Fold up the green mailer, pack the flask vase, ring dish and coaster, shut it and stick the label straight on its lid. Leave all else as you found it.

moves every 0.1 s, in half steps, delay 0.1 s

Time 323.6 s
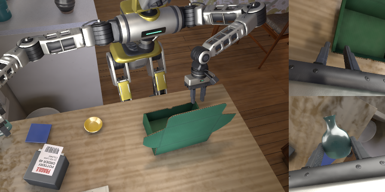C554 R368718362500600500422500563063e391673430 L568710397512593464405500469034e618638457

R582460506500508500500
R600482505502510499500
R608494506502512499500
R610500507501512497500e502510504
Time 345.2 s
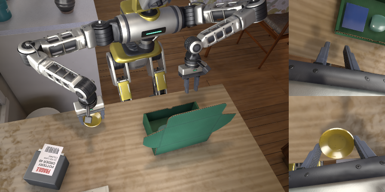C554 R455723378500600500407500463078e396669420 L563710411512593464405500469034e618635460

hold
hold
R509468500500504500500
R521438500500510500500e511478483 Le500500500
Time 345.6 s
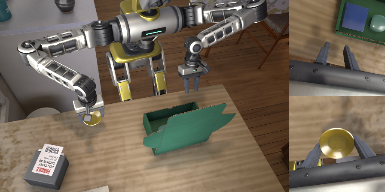C554 R455721378500600500407500463078e396669420 L563710411512593464405500469034e618635460

R546442501500520500500
R568464500500530500500
R580484501502536499500
R581494502502536499500
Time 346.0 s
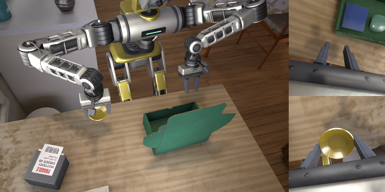C554 R464711378500600500403500477078e401663413 L563710411512593464405500469034e618635460

R581500502500536500500
R582500501499536498500
R582500501499536498500e564470454
R580500501499536498500
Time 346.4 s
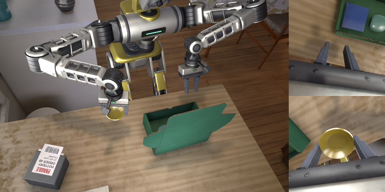C554 R482710378500600500400500505078e413658401 L563710411512593464405500469034e618635460

R580498501499538498500
R581500502500538500500
R581500502500536500500
R581500500499536498500
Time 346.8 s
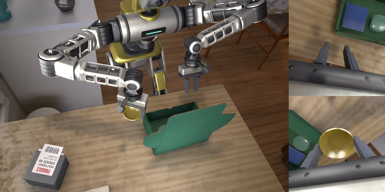C554 R499710379499600500405499532078e429652392 L563710411512593464405500469034e618635460

R581500500499536498500e576482480
R581498502499536498500
R581498502499536498500
R580500501502536499500
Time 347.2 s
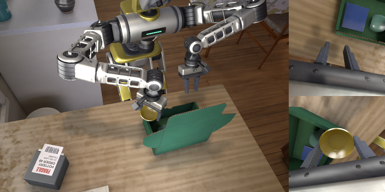C554 R517710379500600499418500557078e446649387 L563710411512593464405500469034e618635460

R580500501502536499500
R580500501499536498500
R581500502499536498500
R582498501500536500500
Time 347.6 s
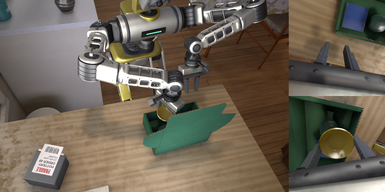C554 R535710379500600500437500577078e463648386 L563710411512593464405500469034e618635460

R581498500500536500500
R577504500497534499500e577500518
R562526501497528499500e562510514
R544550502499520498500e545524508
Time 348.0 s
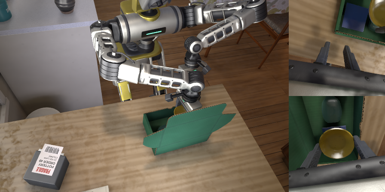C554 R552710379500600500460500592078e481649389 L563710411512593464405500469034e618635460

R522570499500510500500
R506576499
R500566500
R500550500
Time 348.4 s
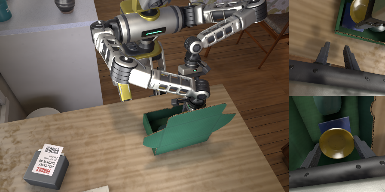C554 R559724380499600500469500595078e489656389 L563710411512593464405500469034e618635460

R499536498
R500524500
R500512500
hold
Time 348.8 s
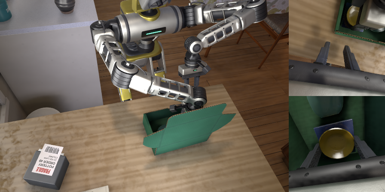C554 R559733380500600500469500595078e489660389 L563710411512593464405500469034e618635460

hold
R500500500500500500514 L527494490501488511466
R500496500 L554486482501476520500
R500478500 L567484480500472525500
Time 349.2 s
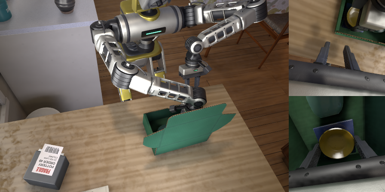C554 R558733380500600500469500595092e489661389 L565710410510593465406497465029e620636462

R500456500 L563482478500470525500
R500436500 L559482475502470524500
R500426500 L554484474501470522500
R499422498 L550484471499470523500
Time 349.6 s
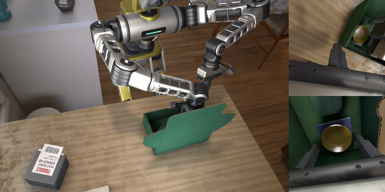C554 R559724380500600500469500595092e488656389 L579706405500594467418481446000e629642474

R500426500 L548482470500470525500e513514525
R500454500 L545482469500470525500e507508517
R501484502 L539482468499470523500
R500500500 L536482465499470523500
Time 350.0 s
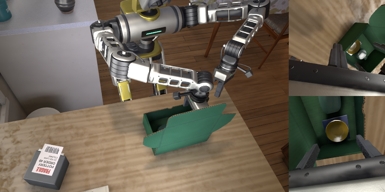C554 R558710380500600500469500595092e487650390 L589702399490593465438467429000e632646480

L533480464502470524500
L528482463502472524500
L524482460500472525500
R500500500 L521482459500470525500
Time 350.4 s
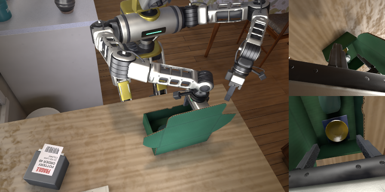C554 R558710380500600500469500595092e487650391 L597698391482591463462458417000e633648479

R501494502500498500500 L518480457499470523500
R504470507498486501500 L515482456499470523500
R508444511496472502500 L512482455500470525500
R509432513495464503500 L509480452500470525500
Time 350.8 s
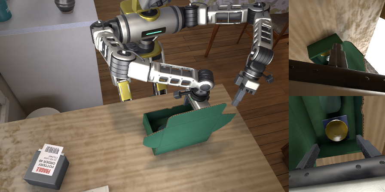C554 R559707380499600499464500593092e488648391 L601694382474587458490454412000e632649475

R508432511495462503500 L506480452499470523500e488492473
R505434509496462502500 L503480451499470523500
R503436505496462502500 L501482454501472522500
R502438499495462503500 L500490470500484513500
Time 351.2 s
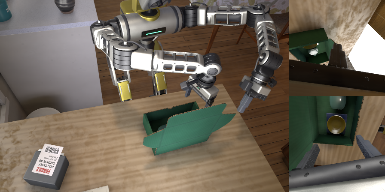C554 R560691383499600495437503578092e490641395 L602689370468581450522455413000e629648468

R499442494495464503500
R495444491495464503500
R492446486495462503500 L500500500
R490450481495462503500
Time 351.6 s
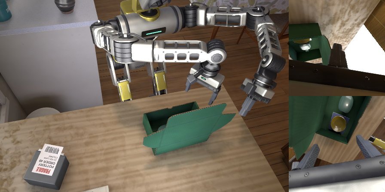C554 R560679382499600491420504560092e491637397 L602688368467579449527456414000e629649467

R488454477495462503500
R485456472495464503500
R482458466495464503500
R479460461495462503500
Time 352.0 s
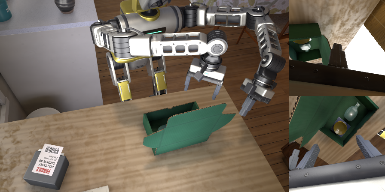C554 R558669377500599487406504534092e490634399 L602688367467579449527456414000e629649467

R477462458495462503500
R474466455495462503500
R471470450495462503500
R470472444495462503500
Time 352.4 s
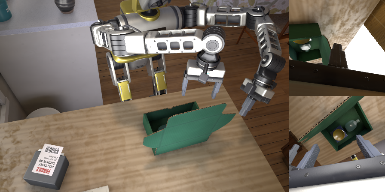C554 R552660368502599484400503506092e488632399 L602688367467579449527456414000e629648467

R468474440495464503500
R465478439495464503500
R467482443495466503500
R479490466496478502500
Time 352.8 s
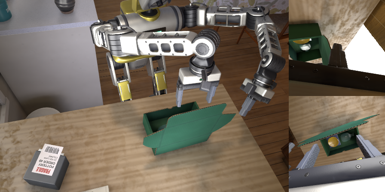C554 R545655355505598481402501478092e487632399 L602688367467579449527456414000e629648467

R494496489
hold
hold
R500500500500500500460
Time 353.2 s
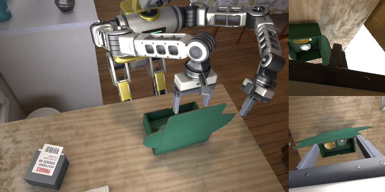C554 R543653351506598481405500469092e487632399 L602688367467579449527456414000e629648467

R500500500500500500460
R500500500500500500460
R500500500500500500460
R500500500500500500460
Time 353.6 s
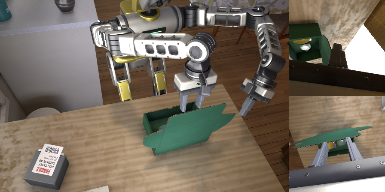C554 R543653351506598481405500469044e487632399 L602688367467579449527456414000e629648467

R500500500500502500486
R500502500
R500516500
R499530498
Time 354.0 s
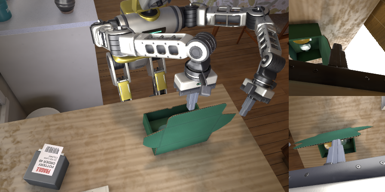C554 R543653351506598480405500469000e487632399 L602688367467579449527456414000e629648467

R499530498
R498522501
R495514516
R489514531500500500500e456494490
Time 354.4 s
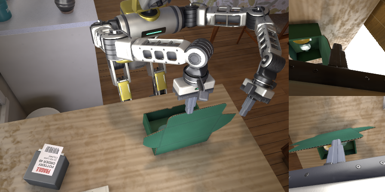C554 R543659351506598480405500469000e483634396 L602688367467579449527456414000e629648467

R487518539e450494491
R485524544
R485532544
R484540542
